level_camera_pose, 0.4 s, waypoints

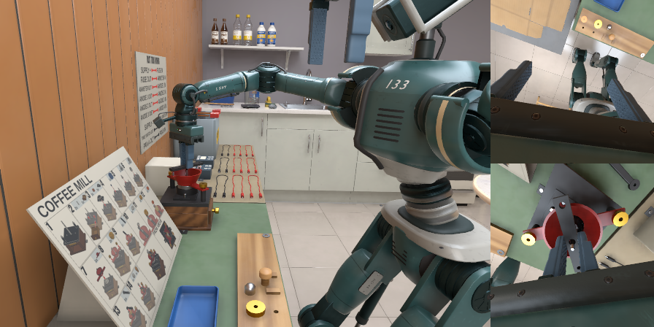R -172 276 988, 0 100 0, -72 -1 69, 17. L 112 -25 451, 0 100 0, -16 0 99, 110. Base. Camera 1224, 1 26 96, 100 -3 0
R457569497500600500428499569017 L528494363500600500484500599110 B500500500

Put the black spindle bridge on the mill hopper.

R457571497500600499427500568000
